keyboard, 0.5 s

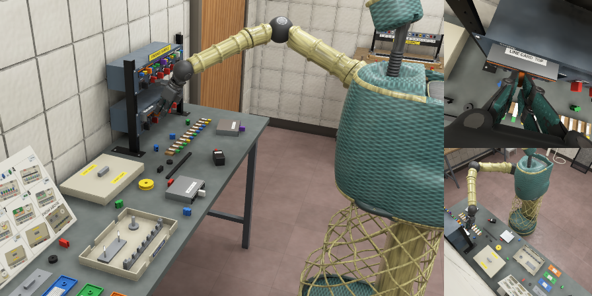R -243 795 1856, -44 88 16, 34 0 94, 11. Base. Camera 1851, 2 46 89, 100 -4 0

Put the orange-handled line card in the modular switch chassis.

> a46 r1 w17 x11
